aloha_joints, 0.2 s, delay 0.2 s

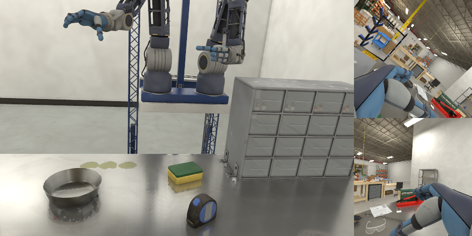R joints -4 0 -38 135 -1 -37 49, 632 -392 420, 87 -4 -50, 22 -86 46, 81, tips 13 -10 103, 18 89 104, 3 90 105, -11 90 102. L joints 22 15 24 142 -38 -70 102, 641 -14 381, 28 -96 7, -96 -28 1, 81, tips 13 10 103, 18 -89 104, 3 -89 105, -11 -90 102. Torso joints 633. Camera 1510 -231 437, -94 15 -31, 13 99 7
[0.379, 0.260, 0.417, 2.485, -0.656, -1.226, 1.785, 1.00, 0.013, 0.010, 0.103, 0.018, -0.089, 0.104, 0.003, -0.089, 0.105, -0.011, -0.090, 0.102, -0.068, -0.006, -0.670, 2.350, -0.023, -0.651, 0.850, 1.00, 0.013, -0.010, 0.103, 0.018, 0.089, 0.104, 0.003, 0.090, 0.105, -0.011, 0.090, 0.102, 0.633]

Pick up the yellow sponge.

[0.379, 0.259, 0.417, 2.486, -0.657, -1.226, 1.785, 1.00, 0.013, 0.010, 0.103, 0.018, -0.089, 0.104, 0.003, -0.089, 0.105, -0.011, -0.090, 0.102, -0.054, 0.178, -0.613, 2.212, -0.339, -0.697, 1.027, 1.00, 0.013, -0.010, 0.103, 0.018, 0.089, 0.104, 0.003, 0.090, 0.105, -0.011, 0.090, 0.102, 0.633]
